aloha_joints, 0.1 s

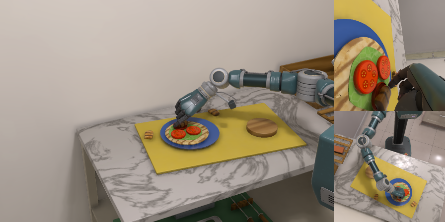R joints 80 32 -84 59 117 -47 -97, 740 -90 52, 57 7 -82, -11 99 1, 36, tips 14 12 124, 15 82 126, 7 44 66, -10 42 59, -21 41 53. Torso joints 653. Base. Camera -252 973 920, 62 -61 -49, -71 -70 -1
[1.404, 0.558, -1.473, 1.022, 2.043, -0.821, -1.688, 0.38, 0.014, 0.012, 0.124, 0.015, 0.082, 0.126, 0.007, 0.044, 0.066, -0.010, 0.042, 0.059, -0.021, 0.041, 0.053, 0.653, 0.000, 0.000, 0.000]

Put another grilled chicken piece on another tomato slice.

[1.404, 0.558, -1.473, 1.023, 2.042, -0.821, -1.688, 0.40, 0.014, 0.010, 0.124, 0.015, 0.083, 0.126, 0.007, 0.043, 0.073, -0.010, 0.039, 0.063, -0.021, 0.041, 0.054, 0.653, 0.000, 0.000, 0.000]
